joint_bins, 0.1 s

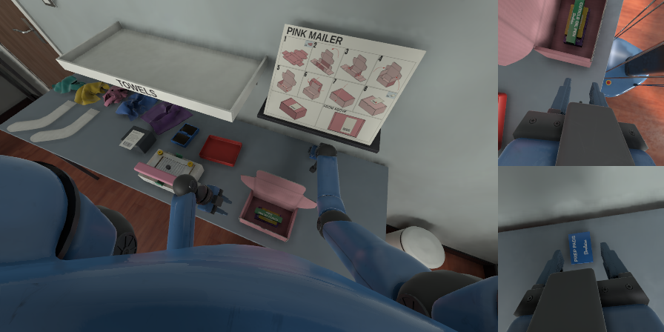R joints 2 23 62 -6 -49 11, 699 -251 47, 59 -10 -80, -17 -99 0, 72. L joints 10 -21 128 30 -107 -101, 305 145 120, 4 -48 -87, -98 15 -13, 38. Torso joints 727. Base. Head 10 60. Camera 95 12 856, 49 9 -87, 17 -98 0

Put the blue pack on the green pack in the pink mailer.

128 135 110 125 138 134 196 128 128 128 128 128 128 103 128 128 128 128 128 128
